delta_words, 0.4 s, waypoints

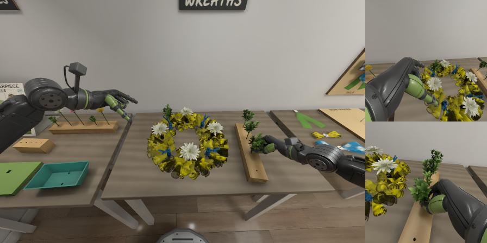R 334 474 339, -52 84 16, 20 -6 98, 0, tips 21 41 123, 18 56 124, 7 43 74, -10 40 66, -22 39 59. L -196 276 386, 70 71 6, 9 0 -100, 72, tips 15 12 123, 15 -105 124, 6 -43 75, -10 -40 66, -21 -39 59. Base. Camera 543, 0 66 75, 100 0 0

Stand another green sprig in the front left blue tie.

R left 1 up 9t500504499i500495498m500500500r500500500l500500500 L right 0 open 1t500500500i500500501m500500500r500500500l500500500 B500500500
